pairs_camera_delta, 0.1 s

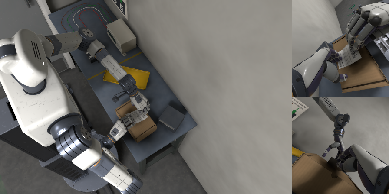R -94 127 1389, 62 -35 70, 32 -70 -63, 0, tips 15 43 124, 20 54 125, 4 52 126, -11 57 120, -28 61 110. L -47 67 1435, -7 31 95, -71 -69 17, 54, tips 15 -11 124, 21 -80 125, 4 -81 125, -13 -83 122, -27 -85 109. Base. Camera 2230, 2 -43 -90

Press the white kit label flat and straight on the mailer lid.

R: position x=+0 y=+0 z=+0 thumb thumb_x=+1 thumb_y=+17 thumb_z=-7 index index_x=+0 index_y=-11 index_z=-5 middle middle_x=+1 middle_y=-8 middle_z=-3 ring ring_x=+0 ring_y=+0 ring_z=+0 little little_x=+0 little_y=+0 little_z=+0 | L: position x=-2 y=+3 z=+11 rotation rx=+0.5 ry=-0.4 rz=+0.1 grip=+2 thumb thumb_x=+0 thumb_y=+0 thumb_z=+0 index index_x=+0 index_y=-3 index_z=+0 middle middle_x=+0 middle_y=+0 middle_z=+0 ring ring_x=+0 ring_y=+0 ring_z=+0 little little_x=+0 little_y=+0 little_z=+0 | base forward=+0 left=+0 turn_left=+0.0
